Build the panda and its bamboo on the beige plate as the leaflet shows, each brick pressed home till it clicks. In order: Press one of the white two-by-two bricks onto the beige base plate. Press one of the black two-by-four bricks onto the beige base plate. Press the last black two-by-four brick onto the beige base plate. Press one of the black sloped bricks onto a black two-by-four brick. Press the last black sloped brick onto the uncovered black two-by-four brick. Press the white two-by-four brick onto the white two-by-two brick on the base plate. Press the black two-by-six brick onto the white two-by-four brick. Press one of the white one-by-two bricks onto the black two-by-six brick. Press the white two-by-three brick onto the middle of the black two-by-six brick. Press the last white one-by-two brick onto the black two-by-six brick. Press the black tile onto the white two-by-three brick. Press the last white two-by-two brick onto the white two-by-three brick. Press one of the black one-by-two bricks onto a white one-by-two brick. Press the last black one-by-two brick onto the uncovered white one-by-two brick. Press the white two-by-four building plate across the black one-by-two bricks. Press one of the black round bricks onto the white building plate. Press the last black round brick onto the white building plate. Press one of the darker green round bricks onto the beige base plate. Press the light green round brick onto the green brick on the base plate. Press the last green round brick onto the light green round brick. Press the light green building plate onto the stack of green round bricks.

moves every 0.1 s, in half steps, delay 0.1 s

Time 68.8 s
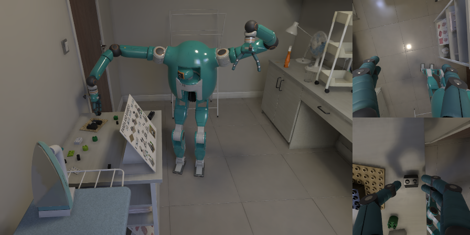C530 R350717648500600500500500600042t500470645i512529647m488529647e385619700 L602622605496597478402500520126t500575645i512426647m488426647e654598663

hold
hold
R501500498
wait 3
R501500498
hold
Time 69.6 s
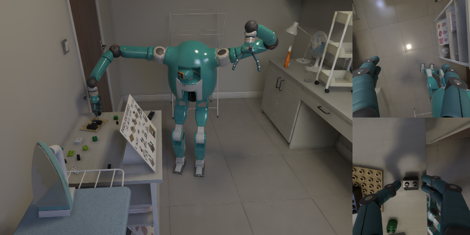C530 R350718648500600500500500600042t500470645i512529647m488529647e385619699 L602622605496597478402500520126t500575645i512426647m488426647e654598663

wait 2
Rt500508500i500491500m500492500
Rt500511500i500488500m500488500
Rt500511500i500488500m500488500
Rt500502499i500498499m500498499
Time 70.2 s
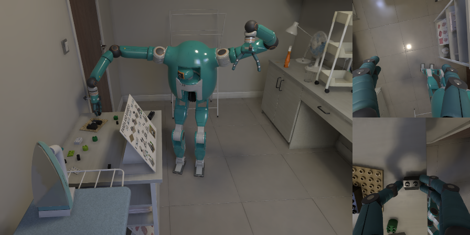C530 R350718647500600500500500600030t500476645i512523647m488523647e385619699 L602622605496597478402500520126t500575645i512426647m488426647e654598663

Rt500510496i500493497m500493497
Rt500519492i500486494m500487494
Rt500522491i500483494m500484494
hold
R501488496t500522491i500482494m500483494
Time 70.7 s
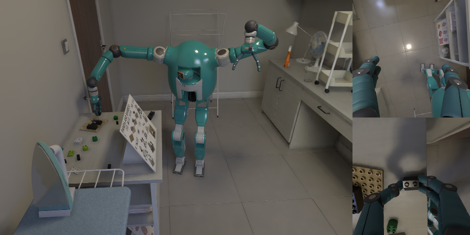C530 R350718647500600500500500600026t500478645i512521646m488521646e385619699 L602622605496597478402500520126t500575645i512426647m488426647e654598663

R504466486
R512448467500506500500
R521444439500512500500
R528450418500516500500
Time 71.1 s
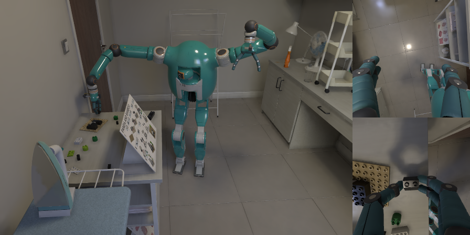C530 R351712644500600500502500600026t500478645i512521646m488521646e385617699 L602622605496597478402500520126t500575645i512426647m488426647e654598663

R533462407500520500500
R534480405500520500500
R533500407500518500500e517520420
R527516422500514500500e518524428
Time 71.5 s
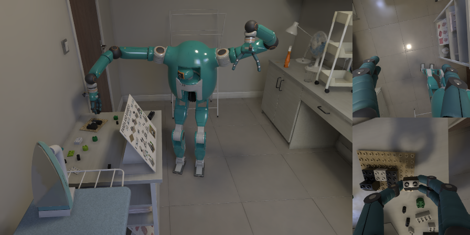C530 R357703625500600500515500599026t500478645i512521646m488521646e386620688 L602622605496597478402500520126t500575645i512426647m488426647e654598663

R519520446499508502500
R510518473500504500500
R503510488
R501504496
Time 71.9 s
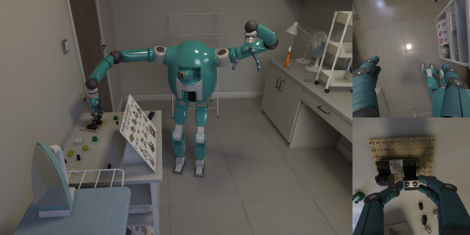C530 R362707612500600500522500597026t500478645i512521646m488521646e390625677 L602622604496597478402500520126t500575645i512426647m488426647e654598663

hold
hold
R500500500
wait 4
R497506501500502500500
R493510503500504500500
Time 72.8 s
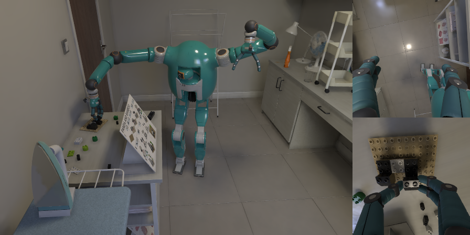C530 R362708612500600500523500597026t500478645i512521646m488521646e390625676 L602622605496597478402500520126t500575645i512426647m488426647e654598663

R496510502
R497508501
R500508500
R500508500
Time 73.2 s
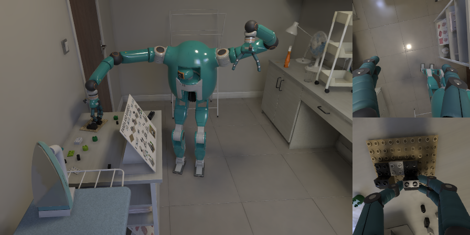C530 R361709612500600500524500597026t500478645i512521646m488521646e390626676 L602622605496597478402500520126t500575645i512426647m488426647e654598663

R500508500
R500508500
R500512500
R500518500
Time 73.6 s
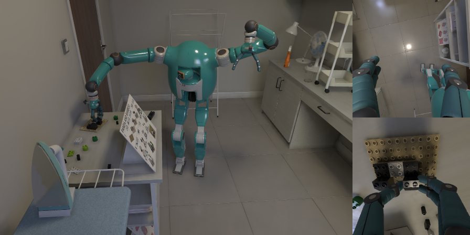C530 R361711612500600500524500597026t500478645i512521646m488521646e390627675 L602622605496597478402500520126t500575645i512426647m488426647e654598663

R500526500
R502532501
R502532501
hold
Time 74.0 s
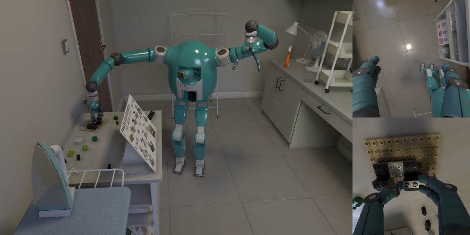C530 R361711612500600499525501597025t500478644i512521646m488521645e390628675 L602622605495597478402500520126t500575645i512426647m488426647e654597663

R501522503
R501516503
R502514501
hold
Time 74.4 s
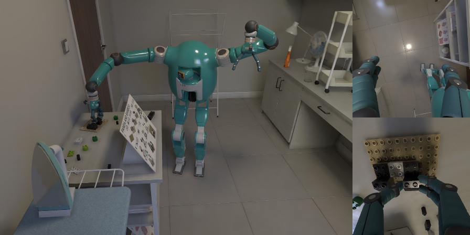C530 R361711612500600499524501597025t500478644i512521646m488521645e390628675 L602622605495597478402500520126t500575645i512426647m488426647e654598663

hold
hold
R500506500t500517494i500486496m500487497
R500498500500500500500t500506498i500495499m500495499
R500498500t500499500i500501500m500501500
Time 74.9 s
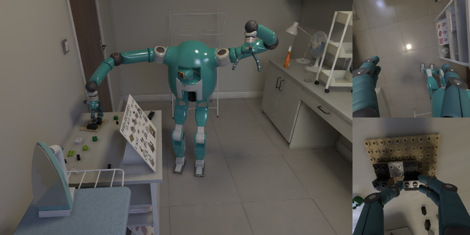C530 R361711612500600500524500597026t500478644i512521646m488522646e390627675 L602622605496597478402500520126t500575645i512426647m488426647e654598663

Rt500498500i500502500m500502500
Rt500498500
hold
R500498500
hold
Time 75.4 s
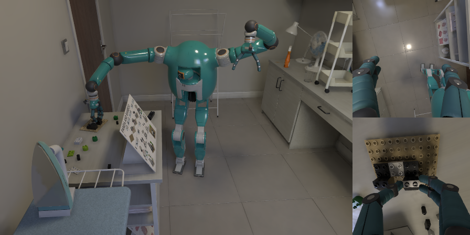C530 R361711612500600499524501597031t500475645i512523646m488524646e390627676 L602622605496597478402500520126t500575645i512426647m488426647e654598663

hold
R500500500
hold
hold
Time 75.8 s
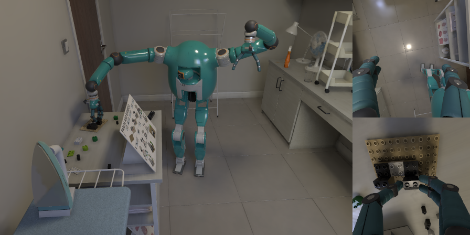C530 R361710612500600499524501597031t500475645i512523646m488524646e390627676 L602622605496597478402500520126t500575645i512426647m488426647e654598663

hold
Rt500506501i500495500m500496501
Rt500508501
Rt500498500i500499500
Rt500507497i500494498m500494498
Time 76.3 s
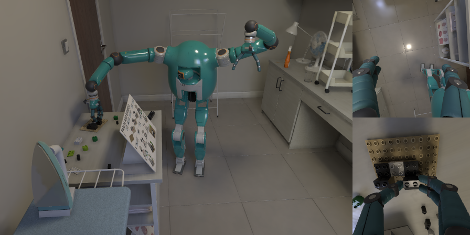C530 R361710612500600499524501597028t500477646i512522647m488523647e390627676 L602622605496597478402500520126t500575645i512426647m488426647e654598663

Rt500516493i500487495m500488495
Rt500524490i500482494m500484494
Ri500483494m500484494
Ri500482494m500483494
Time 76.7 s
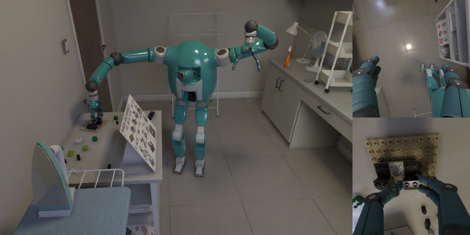C530 R361710612500600499524501597026t500478645i512521646m488521646e390627676 L602622605496597478402500520126t500575645i512426647m488426647e654598663

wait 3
R500498500
hold
R499498502500500493500
R499500502500498486500
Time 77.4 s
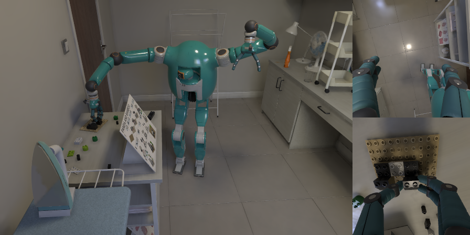C530 R361710612501600499524501597026t500478645i512521646m488521646e390627676 L602622605496597478402500520126t500575645i512426647m488426647e654598663

R499502502499498487500
R500502500
R500504500
R500506500
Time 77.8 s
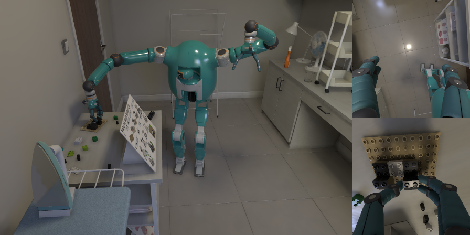C530 R361710612508600499524499597026t500478645i512521646m488521646e390629675 L602622605496597478402500520126t500575645i512426647m488426647e654598663

R500512500
R500518500
R500528500
R499536502
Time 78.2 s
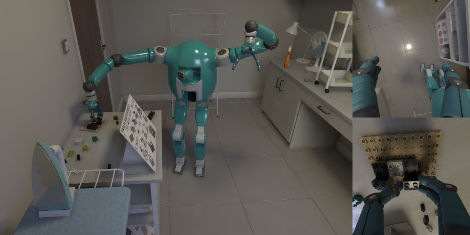C530 R361711612507600498524500597025t500478644i512521646m488521646e391630674 L602622605495597478402500520126t500575645i512426647m488426647e654597663

R499536502
R499532502
R501524503
R501514503
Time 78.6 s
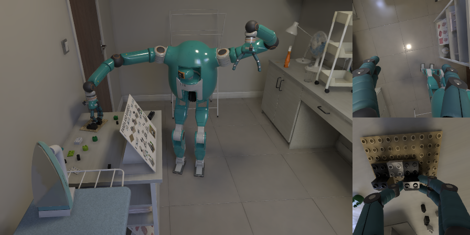C530 R361712612507600498524500597025t500479644i512521646m488521645e391630674 L602622605495597478402500520126t500575645i512426647m488426647e654597663

hold
R499514502
hold
hold
R500506500t500516494i500486496m500487496
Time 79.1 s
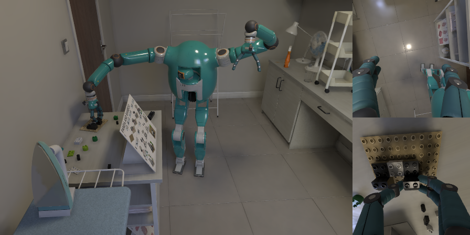C530 R361711612508600498524500597025t500479644i512521646m488521646e391630674 L602622605495597478402500520126t500575645i512426647m488426647e654598663

R500498500500500500500t500506498i500495499m500495499
R500498500t500499500i500501500m500501500
Rt500498500i500502500m500502500
Rm500502500
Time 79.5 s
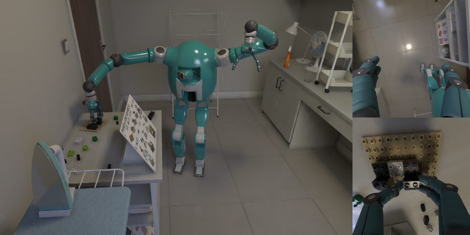C530 R361711612508600498524500597029t500477644i512523646m488523646e390629675 L602622605496597478402500520126t500575645i512426647m488426647e654598663

hold
R500498500
hold
hold
hold
